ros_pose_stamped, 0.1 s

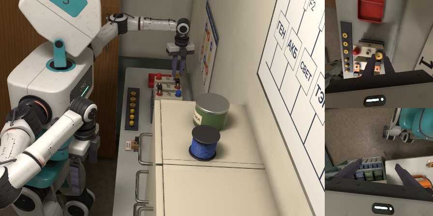R 262 -270 288, 0 0 -100, 0 100 0, 128. L 398 611 188, 0 0 -100, 86 51 0, 26. Base. Camera 626 -1148 1253, -13 80 -59, 97 22 9
right_pose: {position: {x: 0.2615, y: -0.2698, z: 0.2881}, orientation: {x: 0.001, y: 1.000, z: 0.001, w: 0.001}}
right_gripper: {position: 0.1280}
left_pose: {position: {x: 0.3985, y: 0.6106, z: 0.1878}, orientation: {x: 0.495, y: 0.869, z: 0.000, w: 0.002}}
left_gripper: {position: 0.0264}
base: {forward: 0.0000, left: 0.0000, turn_left: 0.000}

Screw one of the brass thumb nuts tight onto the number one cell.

right_pose: {position: {x: 0.2613, y: -0.2697, z: 0.2881}, orientation: {x: 0.001, y: 1.000, z: 0.001, w: 0.000}}
left_pose: {position: {x: 0.3974, y: 0.6113, z: 0.1869}, orientation: {x: 0.694, y: 0.720, z: -0.001, w: 0.002}}
left_gripper: {position: 0.0194}
